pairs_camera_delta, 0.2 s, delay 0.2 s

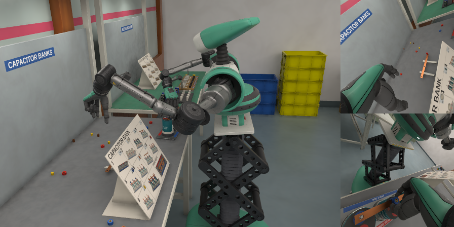R 24 -28 1876, 2 94 35, 42 31 -85, 11, tips 17 29 124, 15 65 125, 6 45 69, -10 42 62, -22 40 56. L -279 15 1218, 2 93 36, 65 26 -71, 73, tips 15 -3 125, 24 -91 126, 6 -91 126, -10 -40 66, -21 -39 59. Base. Camera 784, -3 -93 -36

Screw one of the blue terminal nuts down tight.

R: position x=+0 y=+0 z=+0 grip=-6 thumb thumb_x=-17 thumb_y=+4 thumb_z=+0 index index_x=+16 index_y=-5 index_z=+0 middle middle_x=+0 middle_y=+0 middle_z=-1 ring ring_x=+0 ring_y=+0 ring_z=+0 little little_x=+0 little_y=+0 little_z=+0 | L: position x=+0 y=+0 z=+0 grip=-1 thumb thumb_x=+0 thumb_y=+0 thumb_z=+0 middle middle_x=+0 middle_y=+0 middle_z=+0 ring ring_x=+0 ring_y=+0 ring_z=+0 little little_x=-1 little_y=+0 little_z=-1 | base forward=+0 left=+0 turn_left=+0.0
